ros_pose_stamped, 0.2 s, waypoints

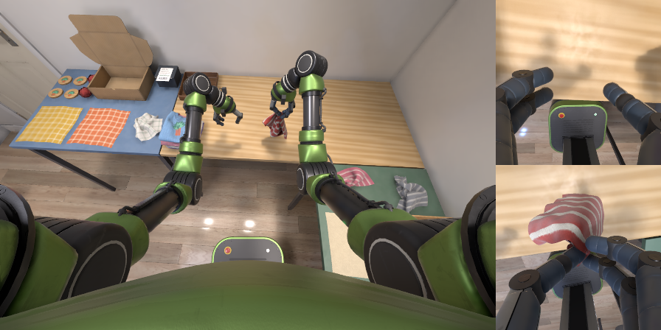R 644 -134 229, 4 -5 -100, -11 -99 4, 0, tips 0 -1 145, 12 15 143, -12 11 148. L 654 83 168, 16 -9 -98, -6 -99 8, 51, tips 0 35 146, 12 -33 147, -12 -33 147. Base. Head 0 63. Camera 98 0 829, 45 0 -89, 0 -100 0
right_pose: {position: {x: 0.6437, y: -0.1344, z: 0.2286}, orientation: {x: 0.998, y: -0.056, z: 0.022, w: 0.022}}
right_gripper: {position: 0.0000}
right_thumb: {thumb_x: 0.0000, thumb_y: -0.0015, thumb_z: 0.1449}
right_index: {index_x: 0.0115, index_y: 0.0154, index_z: 0.1429}
right_middle: {middle_x: -0.0115, middle_y: 0.0107, middle_z: 0.1484}
left_pose: {position: {x: 0.6536, y: 0.0828, z: 0.1683}, orientation: {x: 0.996, y: -0.029, z: 0.080, w: 0.041}}
left_gripper: {position: 0.0508}
left_thumb: {thumb_x: 0.0000, thumb_y: 0.0346, thumb_z: 0.1457}
left_index: {index_x: 0.0115, index_y: -0.0331, index_z: 0.1468}
left_middle: {middle_x: -0.0115, middle_y: -0.0335, middle_z: 0.1470}
base: {forward: 0.0000, left: 0.0000, turn_left: 0.000}
head: {pan: 0.001, tilt: 1.099}

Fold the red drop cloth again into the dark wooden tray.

right_pose: {position: {x: 0.6655, y: -0.1246, z: 0.2327}, orientation: {x: 0.998, y: -0.040, z: 0.020, w: 0.032}}
right_thumb: {thumb_x: 0.0000, thumb_y: 0.0261, thumb_z: 0.1247}
right_index: {index_x: 0.0115, index_y: 0.0063, index_z: 0.1398}
right_middle: {middle_x: -0.0115, middle_y: -0.0203, middle_z: 0.1329}
left_pose: {position: {x: 0.6673, y: 0.0878, z: 0.1706}, orientation: {x: 0.995, y: -0.025, z: 0.082, w: 0.041}}
left_thumb: {thumb_x: 0.0000, thumb_y: 0.0350, thumb_z: 0.1457}
left_index: {index_x: 0.0115, index_y: -0.0334, index_z: 0.1469}
left_middle: {middle_x: -0.0115, middle_y: -0.0337, middle_z: 0.1470}
